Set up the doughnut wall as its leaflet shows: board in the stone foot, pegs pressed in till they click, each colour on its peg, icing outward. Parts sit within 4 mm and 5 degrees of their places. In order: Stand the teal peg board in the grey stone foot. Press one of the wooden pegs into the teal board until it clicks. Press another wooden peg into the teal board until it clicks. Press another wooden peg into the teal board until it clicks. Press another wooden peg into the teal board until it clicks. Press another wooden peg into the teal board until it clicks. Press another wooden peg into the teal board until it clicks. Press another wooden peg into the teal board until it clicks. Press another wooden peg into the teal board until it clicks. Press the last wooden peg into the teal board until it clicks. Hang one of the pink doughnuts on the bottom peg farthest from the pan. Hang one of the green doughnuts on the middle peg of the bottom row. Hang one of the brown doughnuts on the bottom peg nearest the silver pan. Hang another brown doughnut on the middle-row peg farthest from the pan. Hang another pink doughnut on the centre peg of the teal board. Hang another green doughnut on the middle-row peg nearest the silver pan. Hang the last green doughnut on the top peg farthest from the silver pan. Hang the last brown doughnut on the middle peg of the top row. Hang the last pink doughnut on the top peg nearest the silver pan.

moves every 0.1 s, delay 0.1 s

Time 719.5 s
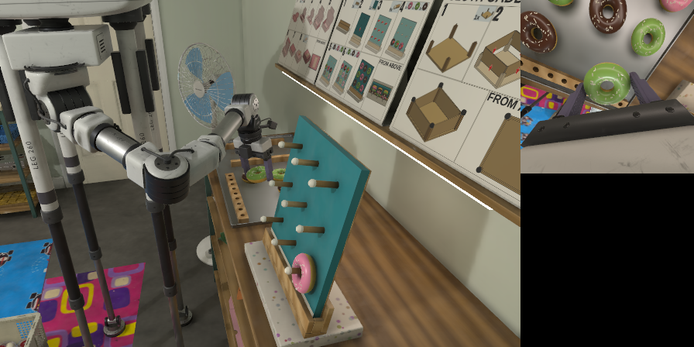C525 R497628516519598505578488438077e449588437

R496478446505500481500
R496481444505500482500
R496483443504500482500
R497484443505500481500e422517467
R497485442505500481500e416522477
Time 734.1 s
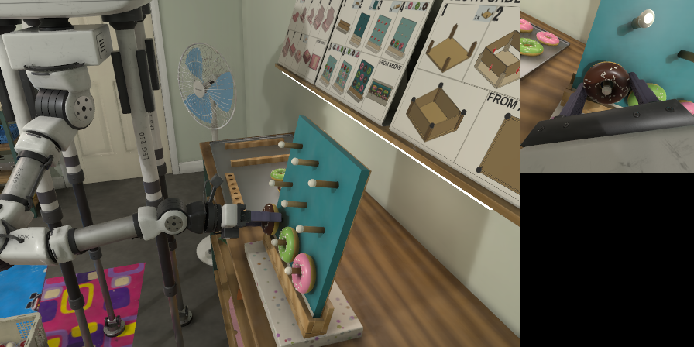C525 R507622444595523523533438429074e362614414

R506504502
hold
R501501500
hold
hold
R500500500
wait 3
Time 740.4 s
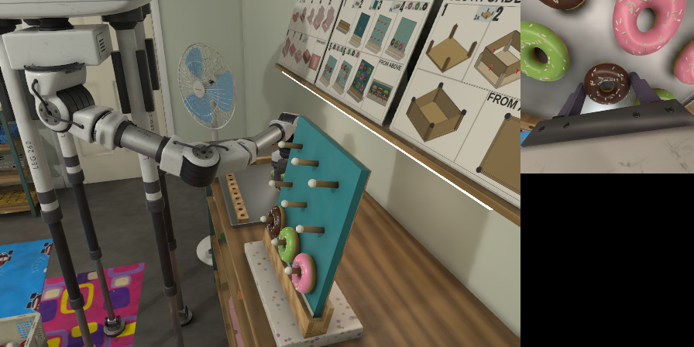C525 R522650536500600500579500438077e461595470

R485472495500500498500e497498483
R475471485501500495500e490505468
R467474473503500492500
R469476460504500488500
R474478451504500486500
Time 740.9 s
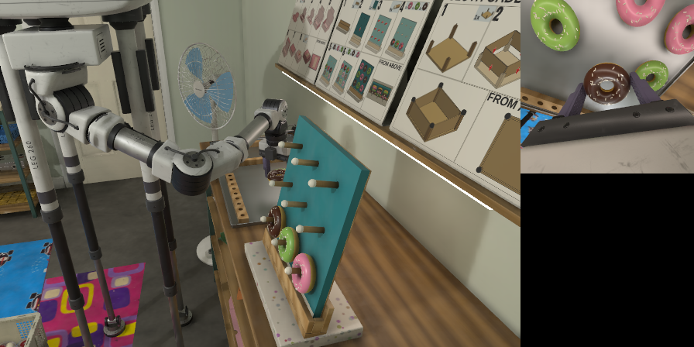C525 R512637530508600502579494439077e456597456

R479479446504500485500
R483479444504499485500e452511445
R485480442504499486500e446512450
R488481441504500485500e440511454
R490481440504500485500e435510459
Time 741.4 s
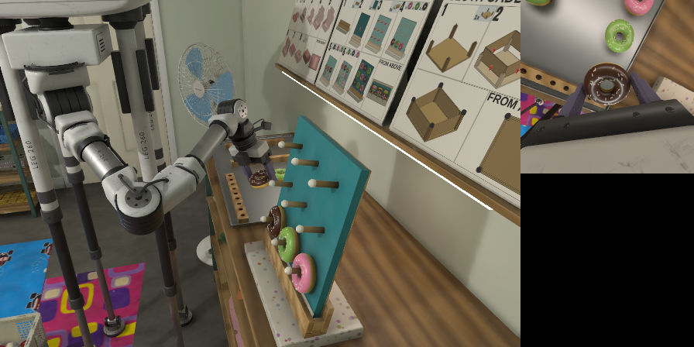C525 R499626502536593509575477438077e431602426

R491481440504500485500e431511467
R492481440504500485500e428512476
R494481440504500485500e428513485
R496481439504500485500e431513494
R497481439503500485500e437514501
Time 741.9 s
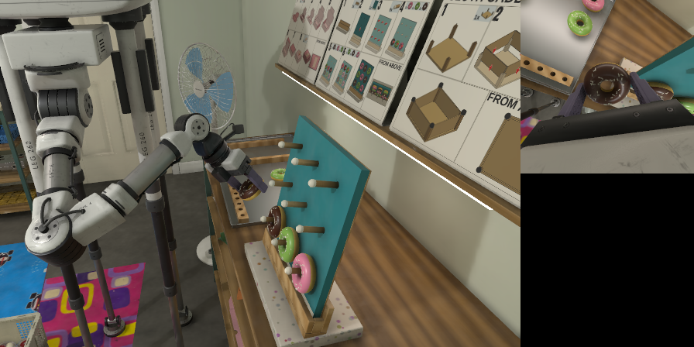C525 R493615466563576515565459436077e386610410

R498481439504500485500
R500481438504500484500
R502481438504500484500
R504482438504500485500e476510511
R507482438504500485500e488509509
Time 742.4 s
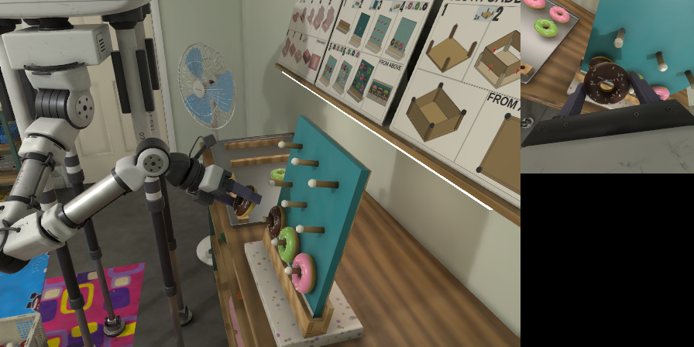C525 R492605435581556520553447434077e365615414

R511483439504500484500e499507505
R519485443503500485500e511504501
R528487449503500486500
R536491463503500489500
R539496478502500493500
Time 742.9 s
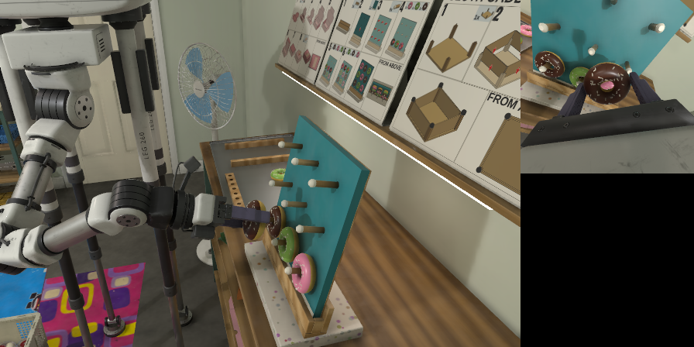C525 R499596404593530523537439430077e367618416

R530499491500500496500
R518501499500501498500
R508501501
hold
hold
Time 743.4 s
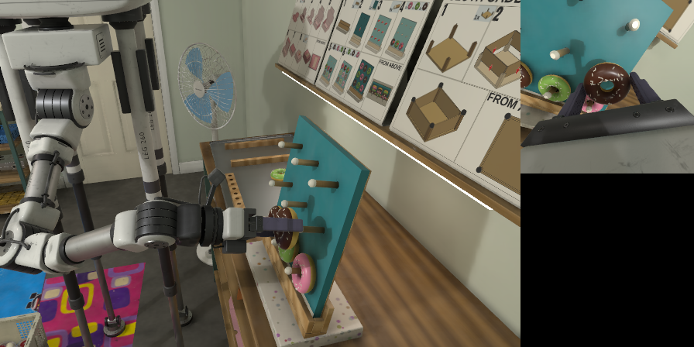C525 R512595397595522523532437429077e378616414

hold
R502501502
R505502504
R512504505
R518505506
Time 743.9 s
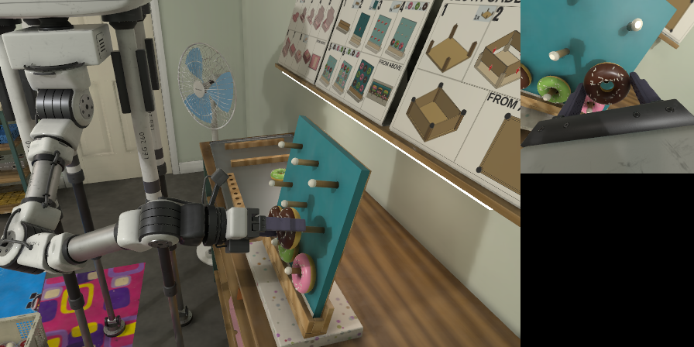C525 R515596398595522523532437429077e380616414

R521506507
R521506506
R519505505
R515505504
R509504503
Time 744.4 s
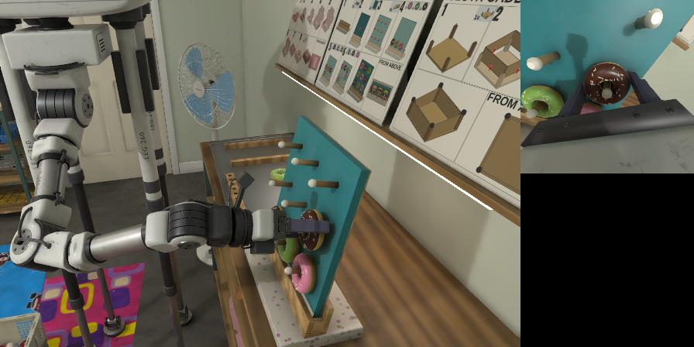C525 R525599401595523523532437429077e387614413

R504503502
hold
hold
R501501500500500500511
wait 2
R502501501
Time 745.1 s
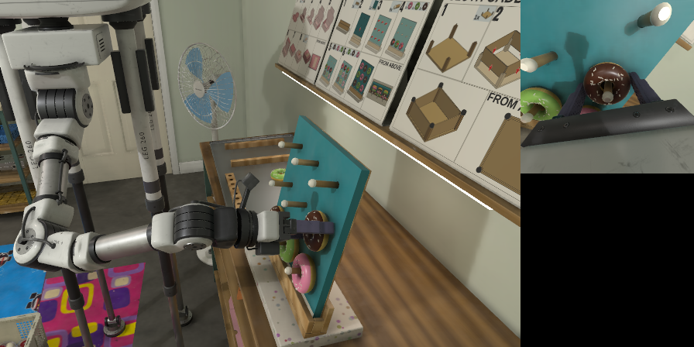C525 R526600401595522523532437429077e388614413

hold
hold
R497499499
R492498498
R483497496
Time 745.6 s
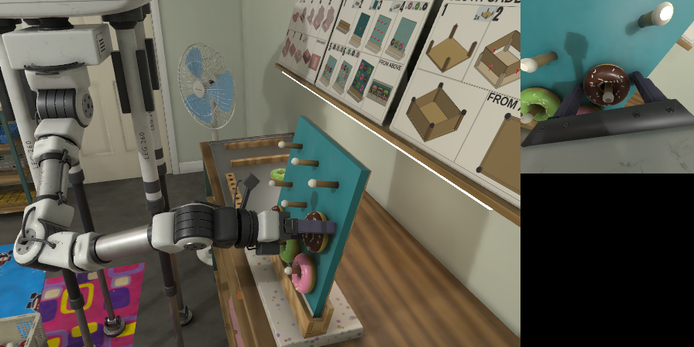C525 R526600401595522523532437429088e388614413

R473495494
R463493494500500502500
R454493498500500504500
R450496507500500506500
R449500520500500508500e461506508
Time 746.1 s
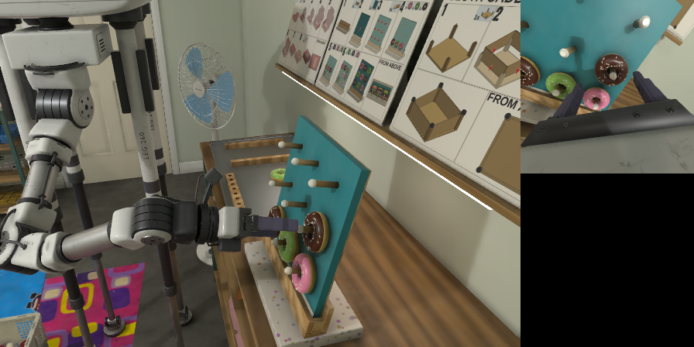C525 R504597401594527522535439429088e370617415

R455504534500500511500e466505509
R464508546500500512500e473502507
R475511554499500513500e483500503
R483513558499500513500
R491514561500500513500
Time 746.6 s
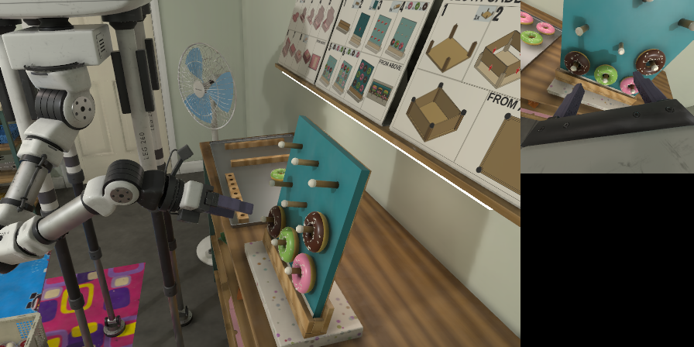C525 R487602426586547521546448428088e358619419

R497516562500500513500
R503517561500500513500
R507517560500500513500e541495491
R511517559500500513500e552496493
R514518558500500512500
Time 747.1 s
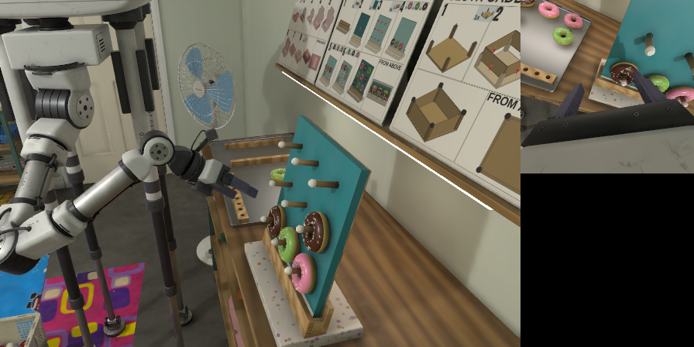C525 R489610456574564521556459428088e370617415

R517519557500500512500
R520519555499501513500
R524519554499501513500
R528519552500500512500
R532519549500500512500
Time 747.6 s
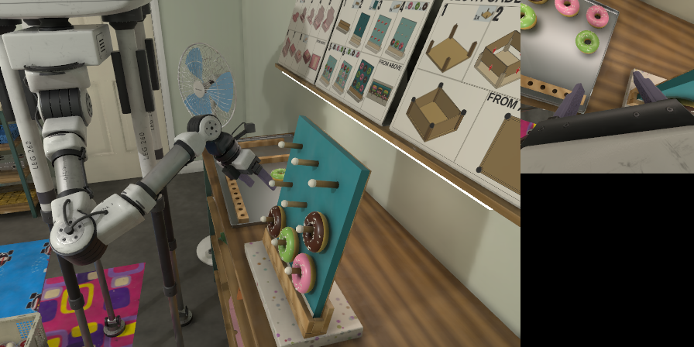C525 R502620486557580520563473427088e405612416

R535520545500501512500
R538520542500501512500
R542520538499500512500e550487540
R546520533500500512500
R549520527500500511500
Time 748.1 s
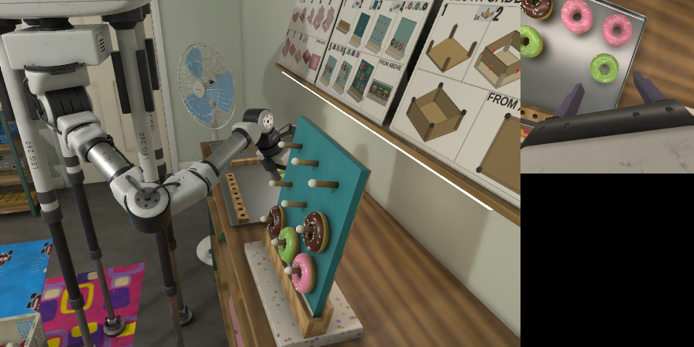C525 R526632510535592519567490426088e443603438

R551519521500500510500
R551518515500501508500
R544514509500501505500
R532509504500500502500
R519505501500500501500
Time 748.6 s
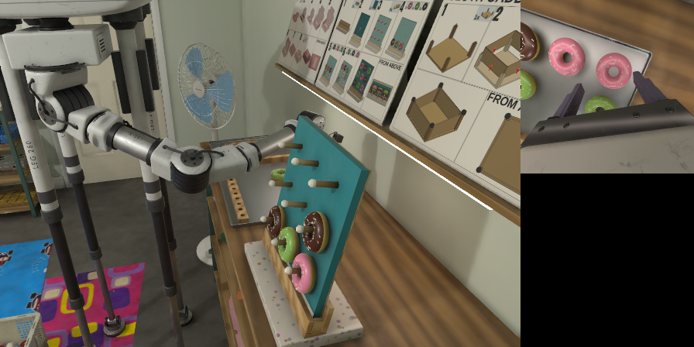C525 R548639518522596519567500426088e458593457

R508502499
R503500498
hold
hold
hold
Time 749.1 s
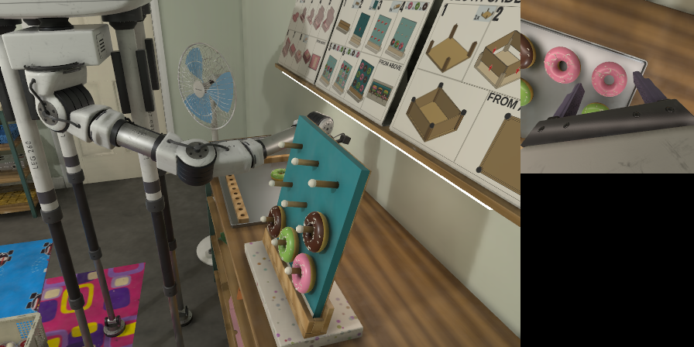C525 R552640517521596519567500426088e460591462

R500506499501500499497
R500512498501500499496
R500518498500500500508
R500521499500500500500
R500520500
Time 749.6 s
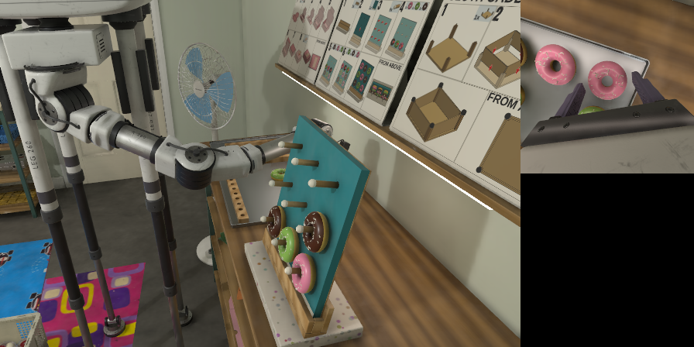C525 R552646517522596519567500425084e459593462

R500515499500500500497
R500508500
hold
R499500500500500500497
hold
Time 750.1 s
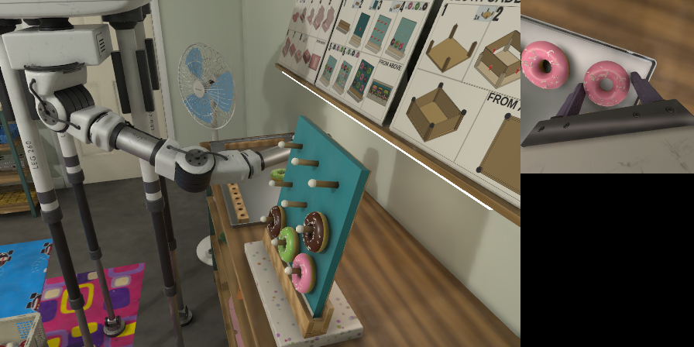C525 R552651517522596520567500426078e459596463

R500500500500500500497
hold
R500500500500500500497
hold
hold
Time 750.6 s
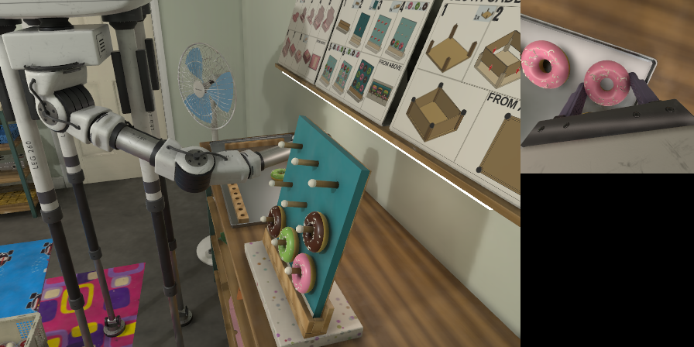C525 R551651517522596520567500425074e459596462

R500499500
R500493500
R499486500e500499498
R494476499500500499500
R486469499501500498500
R474464496501499494500
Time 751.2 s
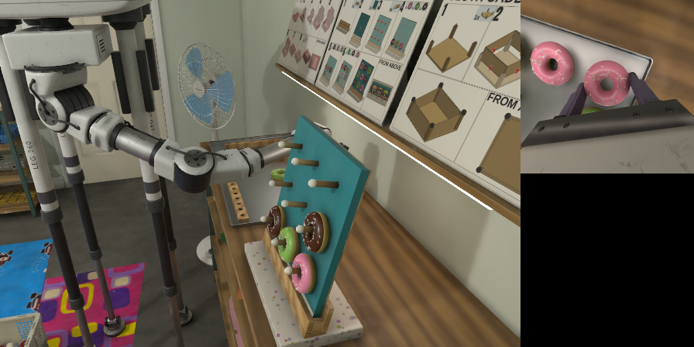C525 R550645516523595520567500426074e458595460

R463462492502498490500
R457463485503498487500
R456464478503498485500e461519452
R458466472503498483500e455521455
R460467466503498483500e450520458
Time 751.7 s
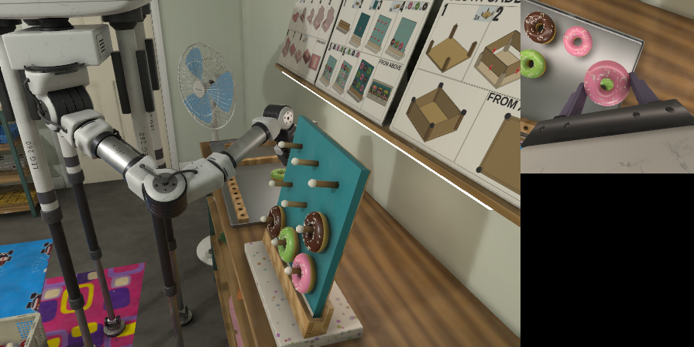C525 R531626510541588523567488427074e444601438

R463469461503498483500
R465471458503497483500
R467472455503497483500
R469474452503498484500
R472476449503498483500
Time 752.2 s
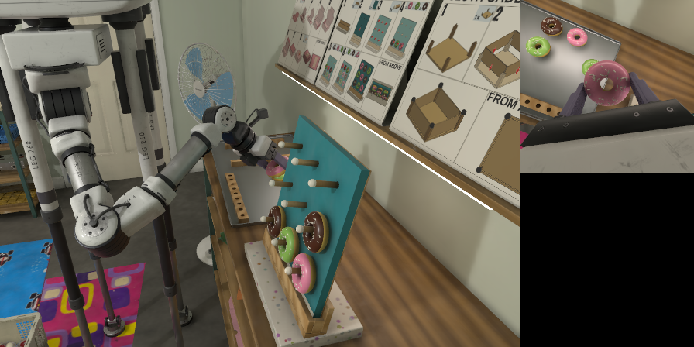C525 R508608487568567529562467429074e405614417

R475477447503497483500e427524498
R477478445503497483500
R479480443503498483500
R482482442503498483500
R485483440503498482500e457515518
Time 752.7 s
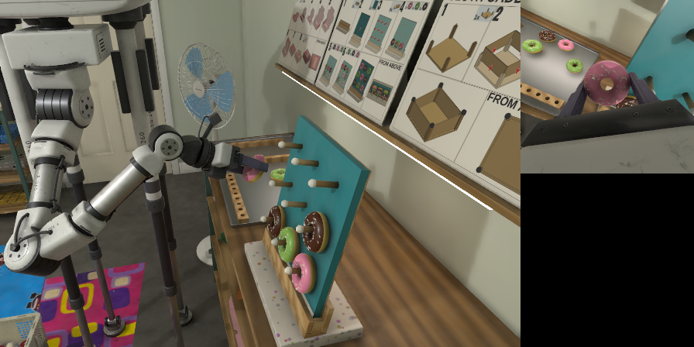C525 R495597461583544535554453430074e375623419

R490486438503498482500e472516520
R496490439503498483500e488514517
R508497444503498483500
R519503452503498484500
R530510468502498488500
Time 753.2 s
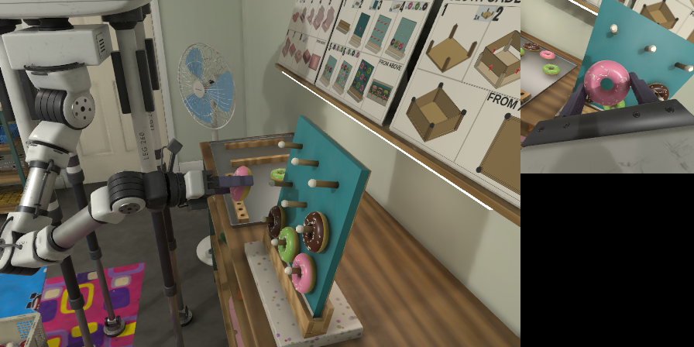C525 R491591429591513540539441429074e363630428

R536513484501499492500
R529511496500500495500
R517506502
R507502503
hold
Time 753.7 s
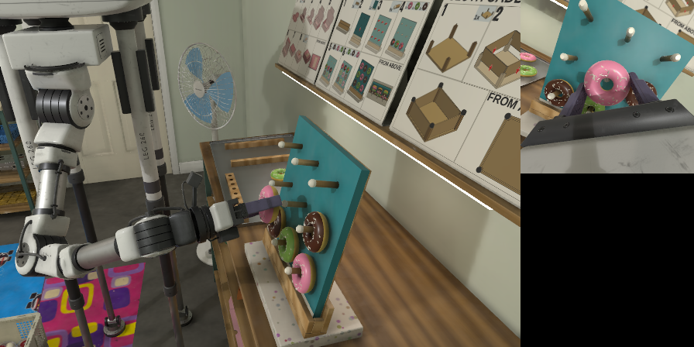C525 R505596419591499542532438429074e375632428

hold
hold
R502500501
R506501502
R511502504
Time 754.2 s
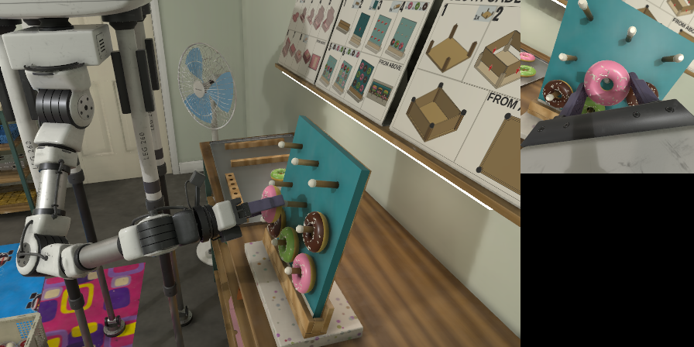C525 R506596420591499542532437429074e376631428

R516503506
R521504506
R524506507
R522506506500501500500
R518506505
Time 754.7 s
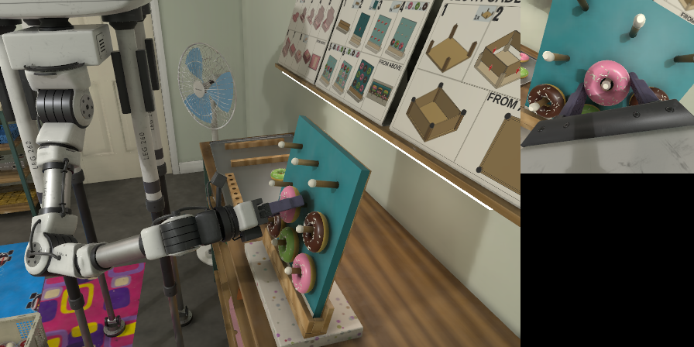C525 R516598423591499542532437429074e381630426

R512505503
R506503501
R503502500
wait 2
R501501500
hold
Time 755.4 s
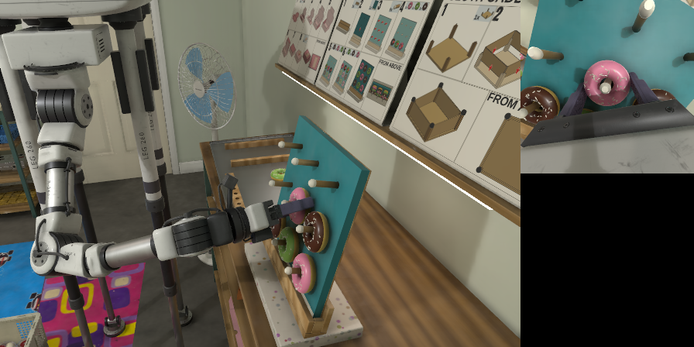C525 R520600424591499541532437429074e385629426

hold
hold
R500500500
hold
hold
hold
R500500500500500500515
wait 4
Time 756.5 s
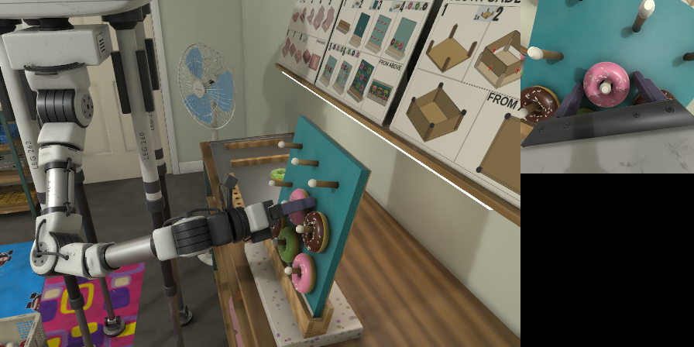C525 R520599424591499541532437429089e385629426

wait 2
R496501498
R490502495
R479502492500500501500
R468502493499500503500
R461504504497500507500
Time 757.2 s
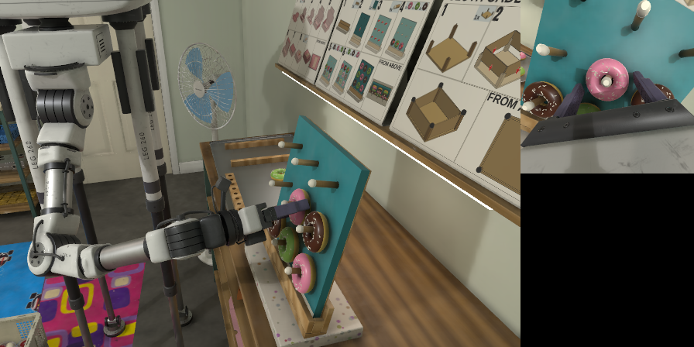C525 R515600422591500541532438429089e381631427

R459508519496501511500
R463512536494501517500
R469516549492501521500
R476519557492502523500e486488489
R483520560492502524500e504488485
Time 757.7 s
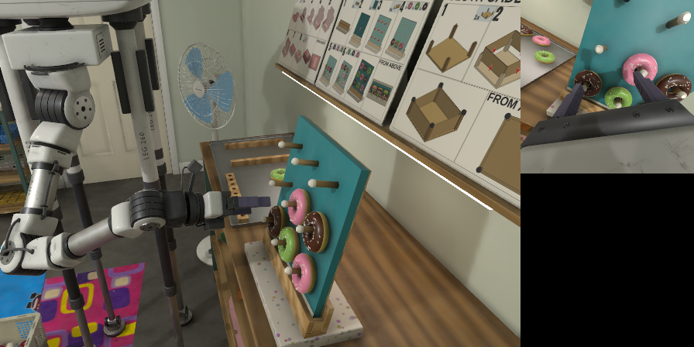C525 R496606435589526538545441433089e364631429

R490520561491501524500e524484479
R494521561491501524500e542482477
R499522560491502524500
R505522558492503523500
R511522555492503523500
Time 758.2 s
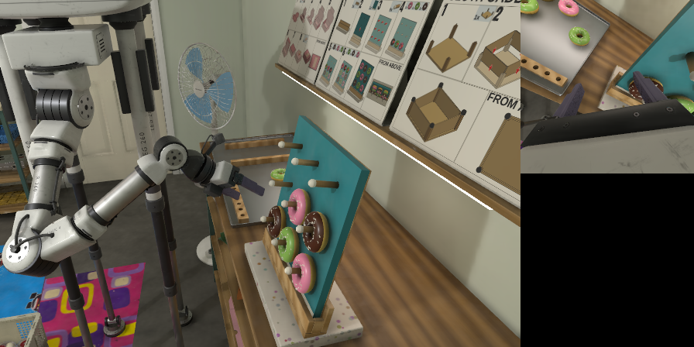C525 R492618471566570526567459439089e388620417

R516523553492502523500
R522523550492502523500
R527523547491502523500
R534523543491501523500e576475546
R539523538492501522500
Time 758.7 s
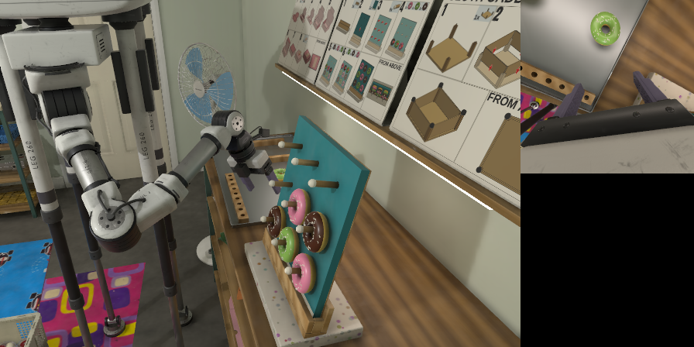C525 R505630498531595511577482439089e435605431

R542521531492502520500
R541518524493502516500
R533513516496501510500
R523509509499500505500
R512505504
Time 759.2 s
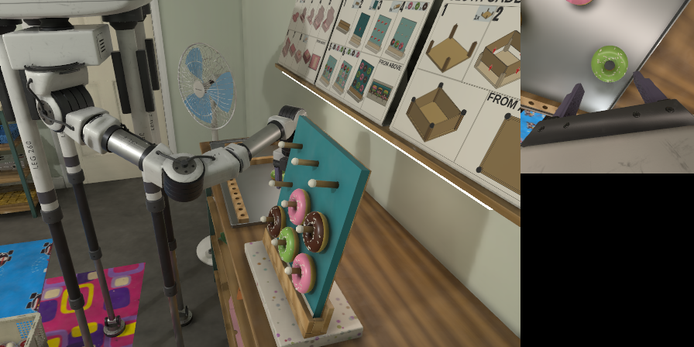C525 R524639511501600500578499438089e455594452

hold
R501501499500500499500
hold
R500501499500500500497
R500506499500500500496
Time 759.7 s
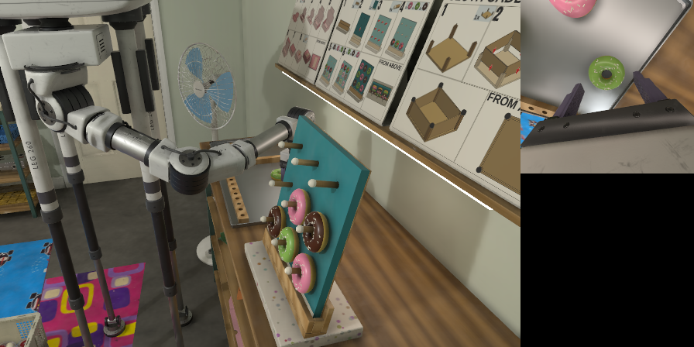C525 R527640512500600500578500438089e457593455

R500512499500500500508
R500518500
R500522500
R500520500499499500497e496511503
R499516500
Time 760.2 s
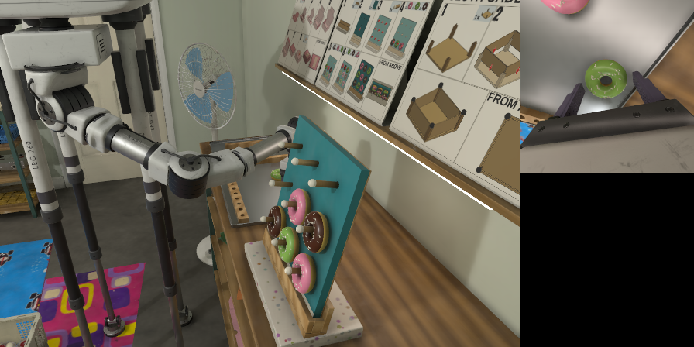C525 R527649511500600500579500438087e456597456

R499509500500500500500
R500502500500500500497
hold
R500500500500500500497
hold
